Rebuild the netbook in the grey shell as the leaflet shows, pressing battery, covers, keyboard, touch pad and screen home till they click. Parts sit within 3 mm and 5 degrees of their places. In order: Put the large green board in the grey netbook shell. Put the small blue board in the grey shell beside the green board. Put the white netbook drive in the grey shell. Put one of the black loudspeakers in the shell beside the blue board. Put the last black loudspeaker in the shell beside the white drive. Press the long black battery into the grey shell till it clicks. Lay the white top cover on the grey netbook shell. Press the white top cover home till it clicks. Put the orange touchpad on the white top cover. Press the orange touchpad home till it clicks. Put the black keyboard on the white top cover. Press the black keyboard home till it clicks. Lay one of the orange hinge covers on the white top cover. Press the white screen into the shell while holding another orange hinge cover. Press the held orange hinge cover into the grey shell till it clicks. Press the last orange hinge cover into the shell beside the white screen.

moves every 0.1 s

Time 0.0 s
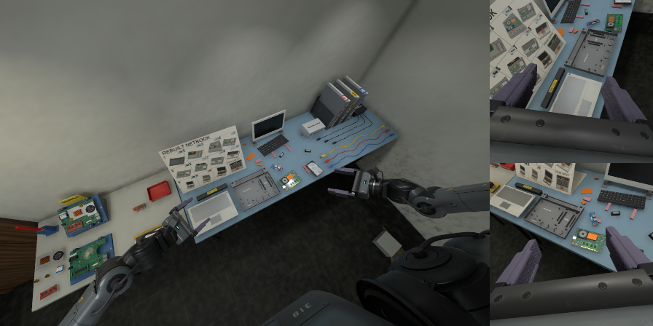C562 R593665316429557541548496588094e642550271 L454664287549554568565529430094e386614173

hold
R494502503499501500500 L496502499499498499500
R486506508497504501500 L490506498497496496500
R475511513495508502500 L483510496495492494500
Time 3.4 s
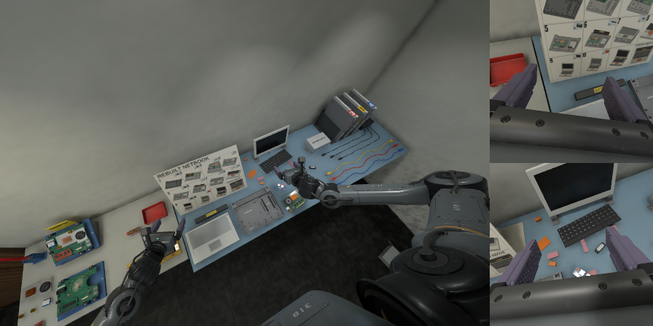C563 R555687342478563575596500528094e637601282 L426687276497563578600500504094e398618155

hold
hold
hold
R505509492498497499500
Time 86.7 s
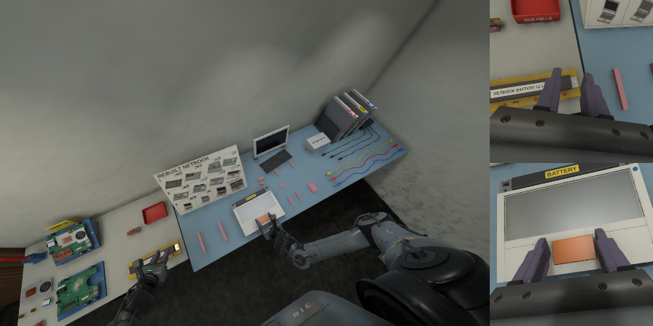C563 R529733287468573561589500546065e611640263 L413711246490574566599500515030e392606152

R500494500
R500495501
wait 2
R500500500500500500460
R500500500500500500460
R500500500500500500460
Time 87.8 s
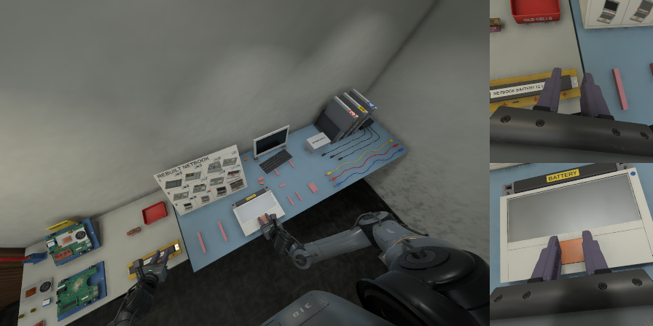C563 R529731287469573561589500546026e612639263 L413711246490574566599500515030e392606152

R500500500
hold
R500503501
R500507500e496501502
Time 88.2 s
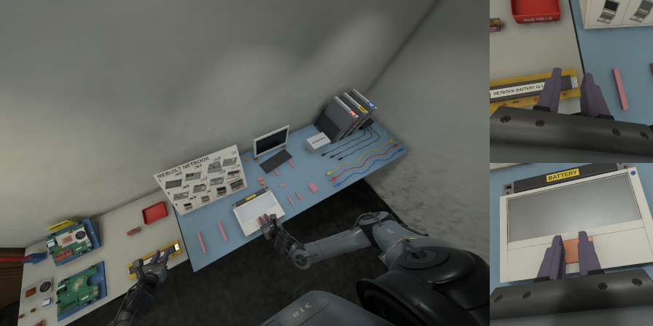C563 R529732287469573561589500546022e612640263 L413711246490574566599500515030e392606152

R500506499
R500504500
R500505500
R500506500
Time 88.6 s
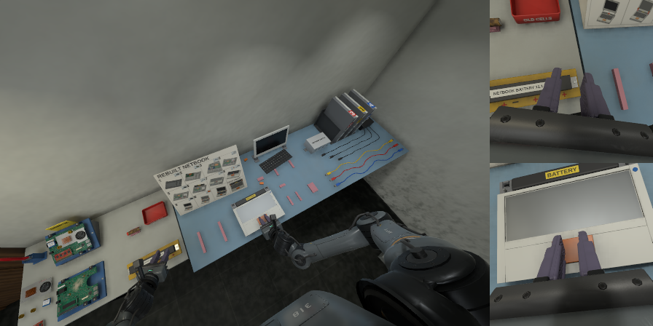C563 R528733287468572561589500546022e611640263 L413711246490574566599500516030e392607152

R500508500
hold
R500509500
hold
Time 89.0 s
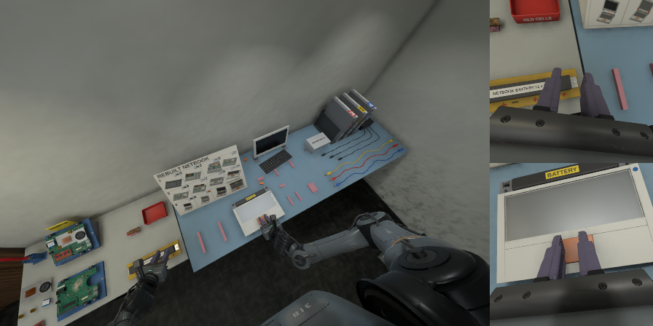C563 R528733287468572561589500546022e610640263 L413711246490574566599500516030e392607152

hold
hold
R500503500 L504491491
R500497500 L509482480
R500490501 L514476470
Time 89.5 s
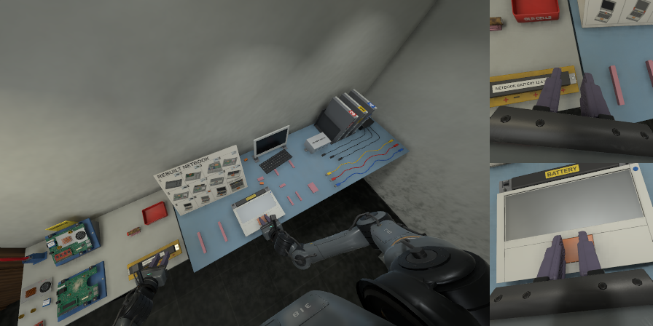C563 R529733287468573561589500546022e611640263 L415707242489574566599500516030e391603149

R501483501500499500508 L518471466
R507477504500498499500 L519469465
R513471506500496499500 L518471467
R521466512500493500500 L514477474
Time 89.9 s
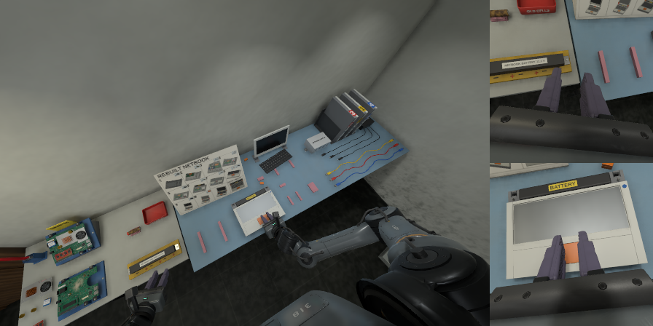C563 R531723289467573560587499549025e618634267 L423694227490575566599500516030e390590143

R528463516499491500500 L510484482
R532462518499490500500 L505492492
R532463518499489500500 L502498498
R531465517500490500500
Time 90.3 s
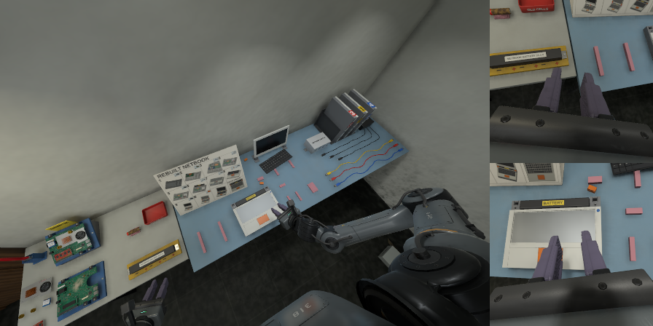C563 R545706296459574553579499562030e635611276 L426689222490574566599500515030e389586142

R528469515500491500500
R522476511499493500500
R515483509499495500500
R507492504500497500500
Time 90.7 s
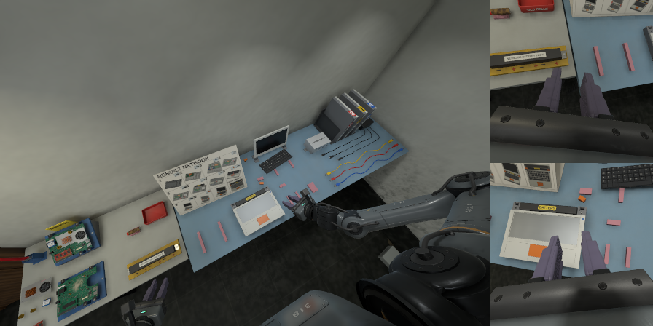C563 R555695301453574548571500570030e643592278 L426690222490574566599500515030e389586142

hold
hold
hold
hold
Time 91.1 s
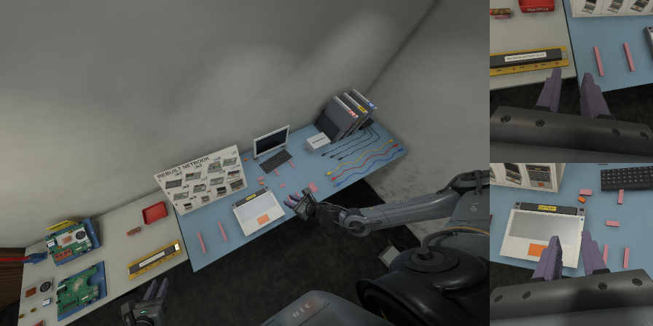C563 R555694302453574548571500571030e644591277 L426689222490574566599500515030e389586142

B501495500
B503486500
R502499502 B505475500
B507466500
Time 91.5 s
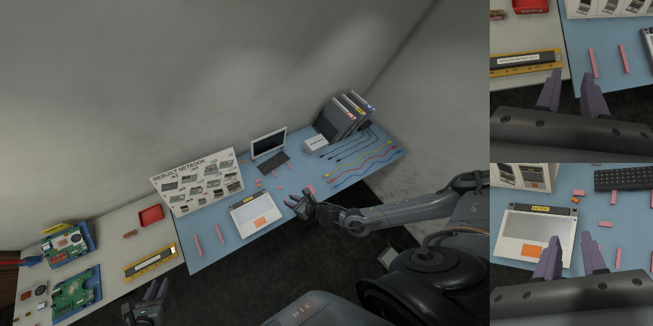C563 R552692303454574548572500570030e639589277 L421687225490574566599500514030e382584144

B510458500
B511451500
B512444500
B513440499
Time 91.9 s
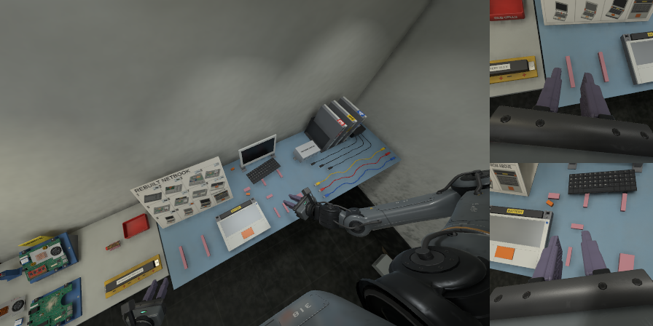C563 R553695302453574548571500570030e639592276 L423690223490574566599500515030e384587141

B514438499
B515436500
B515436500
B514439500
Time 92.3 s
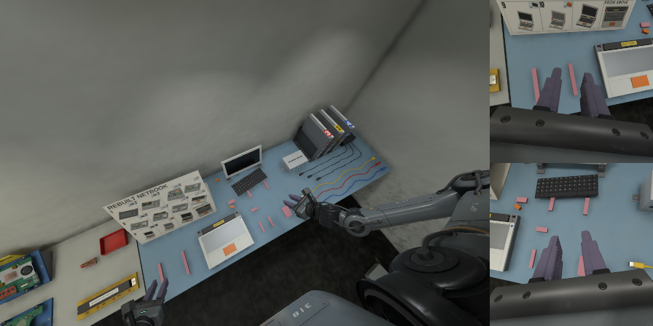C563 R554694298453574548571499570030e640591271 L424689219490574566599500515030e384586137

B513442500
B512447500
B510453500
B508461500
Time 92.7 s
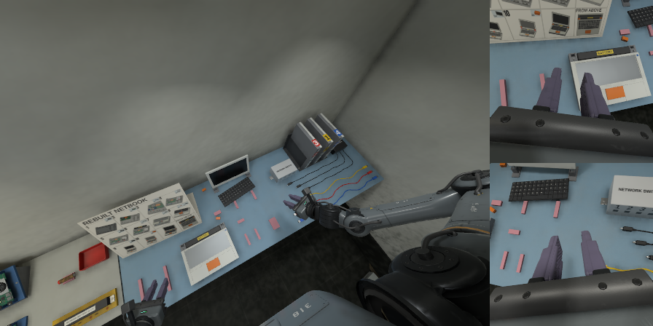C561 R549694307453574548571499570030e635590281 L419689228490574566599500515030e380586146

B507469500
B505479500
B503489500
hold
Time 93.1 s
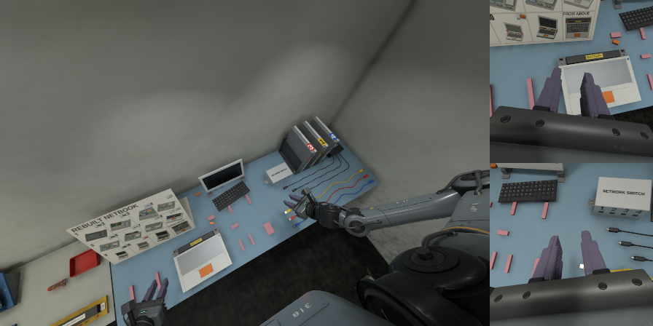C562 R545691302453574548571500570030e633587277 L415686222490574566599500515030e378583142

hold
hold
hold
hold
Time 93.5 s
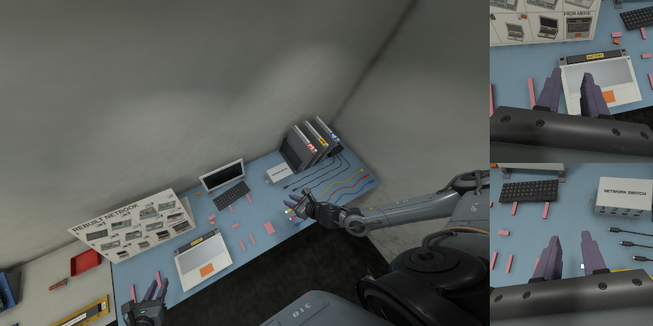C563 R545692300454574549572500569030e633588274 L414687223491574566599500514030e376584143

R500502500 L500502500
R500508500e500508500 L500508500e500508500
R500516500e500516500 L500516500e500516500
R500522499e500521500 L500521500e500521500
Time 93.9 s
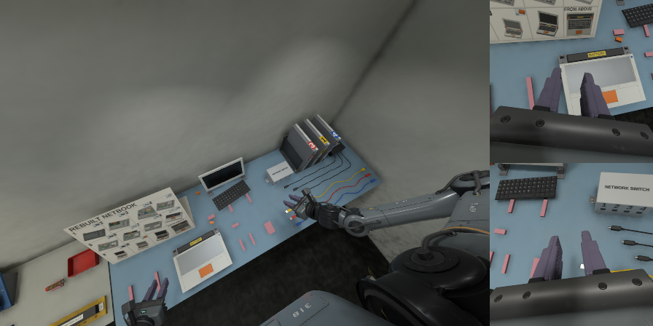C562 R551697298453574548571500570030e639592274 L421692219490574566599500515030e384587139

R500524500e499524500 L500524500e501524500
R500524500e499523500 L500524500e501524500
R500520500e500520500 L501520500e500520500
R500515500e501516500 L500515500e499516500
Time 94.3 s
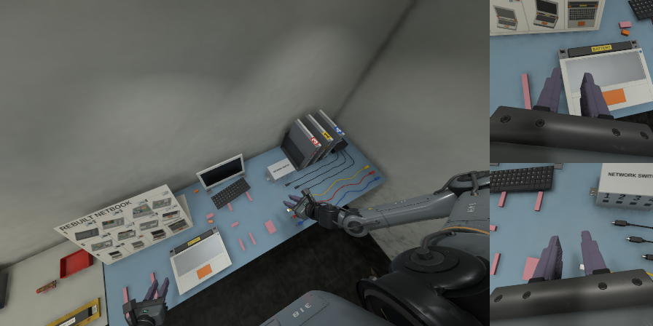C563 R553694301453574547571500571030e641590277 L424690220489574566599500516030e388585140

R500508500e502510500 L500508500e499510500
hold
hold
hold
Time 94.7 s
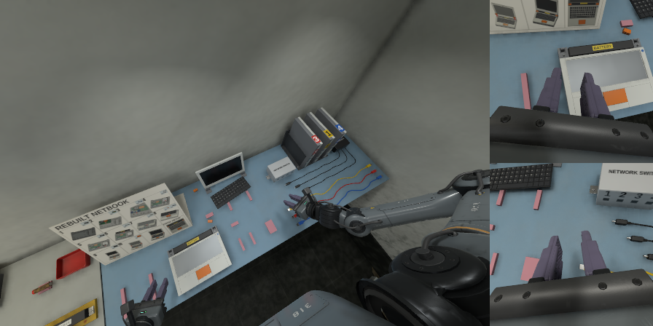C562 R548692302453574548571500571030e637588278 L418687222490574566599500516030e382584142

hold
L508502514500505500540
L517504530500510499540
L525505544501513498540
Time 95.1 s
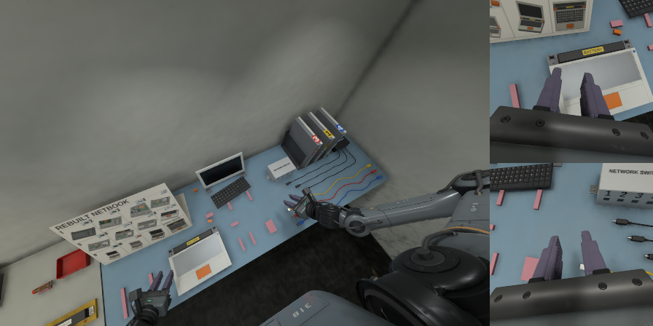C562 R548692302453574548571500571030e637588278 L423688231497574567600499506030e382587143

L531505552500516498540
L533505555500518498540
L533505556500519498540
L533505556500519498535
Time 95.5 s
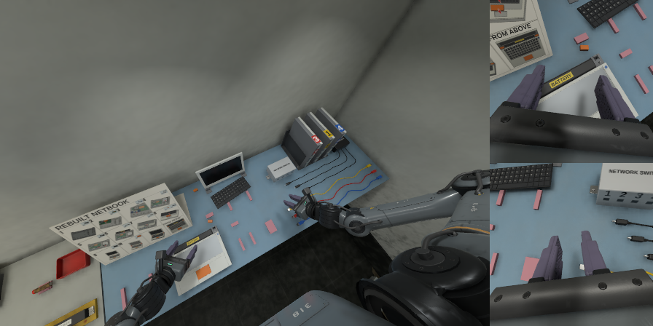C562 R548692302453574548571500571030e637588278 L438691256517573566598497478080e384603153

L533505556500519498500e506534546
L534506555499519498500
L533506555499518498500
L533506554499518498500
